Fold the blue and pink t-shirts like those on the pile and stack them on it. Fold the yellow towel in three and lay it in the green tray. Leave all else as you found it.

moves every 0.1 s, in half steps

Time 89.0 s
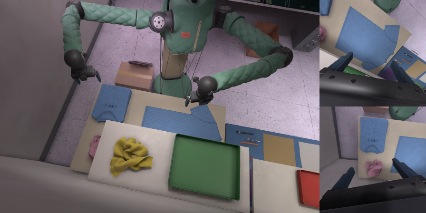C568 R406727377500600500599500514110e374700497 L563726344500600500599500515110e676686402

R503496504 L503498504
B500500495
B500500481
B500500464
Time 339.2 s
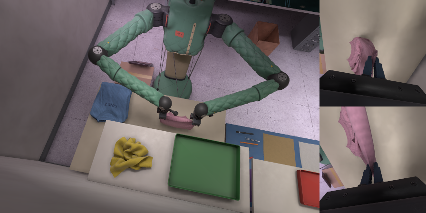C568 R518796347499600491482491402008e416713420 L574796337498600492482492402007e692719387

R500412510496500501500 L500412510
R499412506e507460503 L499410506496500501500
R498406502 L498406502
R498410500498500500500 L498410500498500498500
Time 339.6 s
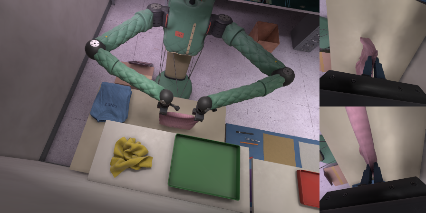C568 R518778348498599490482489402008e414703423 L574778338498599489482489402007e694711389

R496414499 L496412499498500498500
R495412497498500500500 L493412497e485466496
R493410495498500502500 L493408495496500501500e483464497
R492408491496500503500 L492408491e479462496
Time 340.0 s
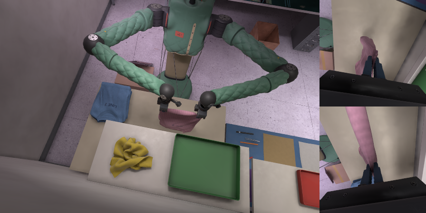C568 R517760347498599488482488402008e414695425 L574760337498599488482488402007e693703390

R492412491 L492414491
R492426491 L492428489498500500500
R493450493498500500500 L493448493
R495472495 L495470495
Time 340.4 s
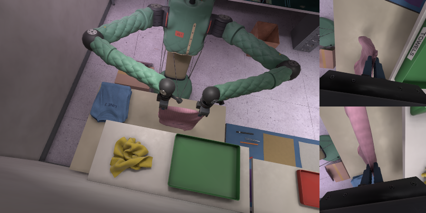C568 R516745345497599487482487402008e415689427 L572746335498599487482487403007e691697390

L498488500498498500500
hold
hold
hold
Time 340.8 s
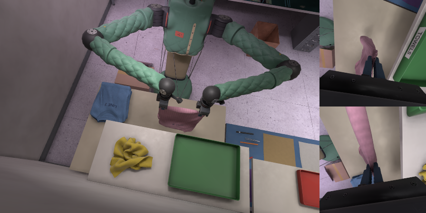C568 R516745345497599487482486403008e415689427 L572744334498599486482486403007e691696390

hold
R499496504 L498496502
hold
hold
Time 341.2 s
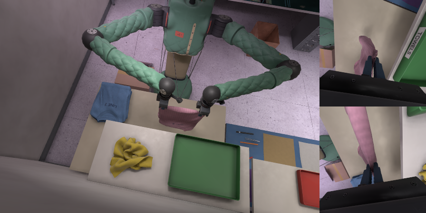C568 R516744345497599487482486403008e415689427 L572744334498599486482486403007e691696390

hold
hold
hold
hold
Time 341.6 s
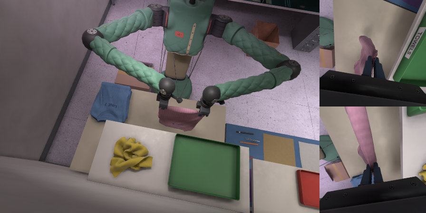C568 R516744345497599487482486403008e415689427 L572744334498599486482486403007e691696390

hold
hold
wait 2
B500500495
B500500484
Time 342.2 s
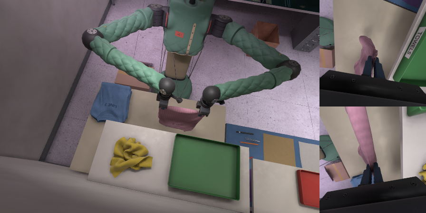C568 R515744345497599487482486403008e415689428 L572744334497599486482486403007e690696390

B500500470
B500500457
B500500444
B500500434
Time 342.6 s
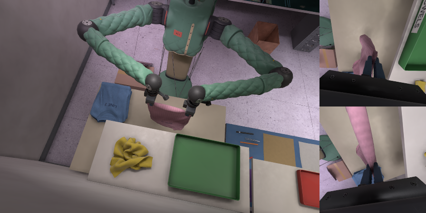C568 R494744352495599487471486405008e403689447 L548744335496599487471486405007e672696376

B500500428
B500500422
B500500421
B500500424
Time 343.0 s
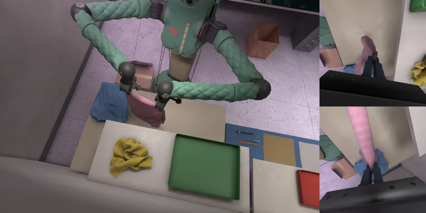C568 R458744371493599488451486414008e390689482 L508744343493599488452486414007e638696357

L501496504500502500500 B500500428
B500500437
B500500449
B500499462
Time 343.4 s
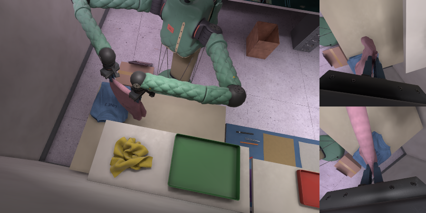C568 R431744393491599490437486424008e384689514 L475744356492599489437486424007e606696346

B500499477
hold
hold
hold
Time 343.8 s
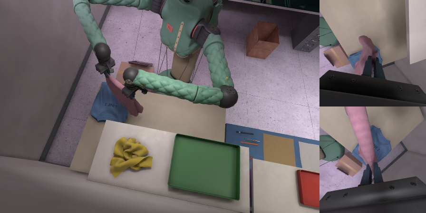C568 R425744399490599490434486426008e383689522 L468744360491599490433486427007e598696345

hold
hold
hold
B500500500
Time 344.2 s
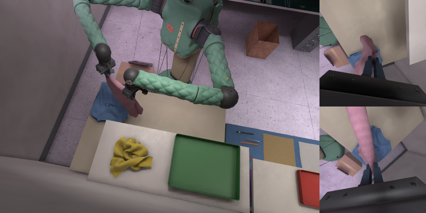C568 R426744398490599490434486426008e383689521 L468744360491599490434486427007e598697345

hold
hold
R489498494500496500500 L494498499500498500500
R477500482500494500500 L483500493500494500500
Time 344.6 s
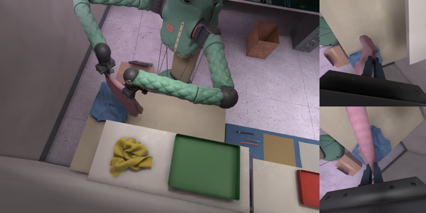C568 R425744398490599490435486426008e383689521 L467744360491599490434486426007e597697345

R460504466500490500500 L470502489500488500500
R446504459500486500500 L459504487498486500500
R439504454498484500500 L454502484498484500500
R439502454498482500500 L456502483500482500500
